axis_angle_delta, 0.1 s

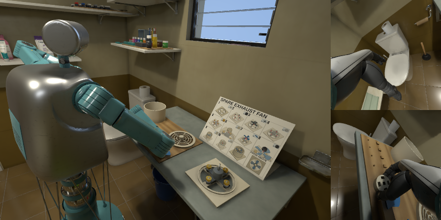R 415 -44 25, 0 0 -100, 85 53 0, 48, tips 15 15 124, 24 78 125, 6 77 125. L 365 446 157, 0 0 -100, -91 -42 0, 96, tips 15 12 123, 21 -106 124, 4 -106 125. Base. Camera -194 -767 627, 69 59 -42, 66 -75 4

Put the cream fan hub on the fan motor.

right position: 0.0 0.0 1.3; gripper: 3.3; thumb: 0.1 2.1 -0.4; index: -0.1 -1.1 -0.2; middle: 0.0 -1.1 -0.3
